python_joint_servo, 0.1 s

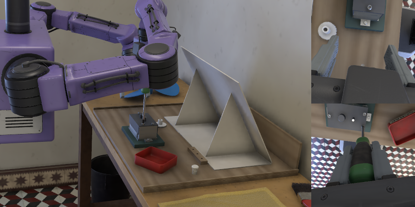R joints 100 7 101 89 -34 -128 -72, 420 68 1047, -1 0 -100, 37 -93 0, 30. L joints 119 80 56 116 -34 -77 -43, 434 245 938, -1 -58 -82, -100 1 0, 78. Torso joints 710. Base. Camera 29 -1315 1486, 28 90 -34, 96 -27 7
right.servo_j([1.739, 0.122, 1.763, 1.545, -0.597, -2.240, -1.261])
right.gripper.move(0.030)
left.servo_j([2.084, 1.390, 0.970, 2.017, -0.594, -1.350, -0.758])
left.gripper.move(0.078)
torso.move(0.710)
base.move(0.000, 0.000, 0.000)

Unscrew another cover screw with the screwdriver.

right.servo_j([1.619, 0.093, 1.880, 1.548, -0.604, -2.410, -1.761])
right.gripper.move(0.000)
left.servo_j([2.085, 1.389, 0.970, 2.015, -0.592, -1.351, -0.758])
